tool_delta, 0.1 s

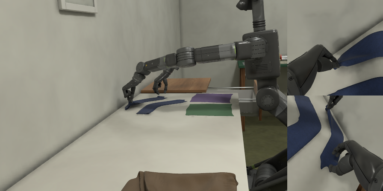R 96 402 1924, 0 100 0, -94 0 -34, 35, tips 15 22 124, 24 72 126, 6 72 125, -10 40 66, -21 39 59. L -108 393 1693, 1 100 0, 96 -1 -28, 0, tips 15 -42 126, 17 -54 126, 6 -45 63, -10 -43 56, -22 -42 51. Base. Camera 1227, -1 21 98, 100 7 0

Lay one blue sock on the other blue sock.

R500500505500500500501t500500500i500500500m500500500r500501500l500500500 L500500500t505458479i507538479m500500500r500500500l500500500
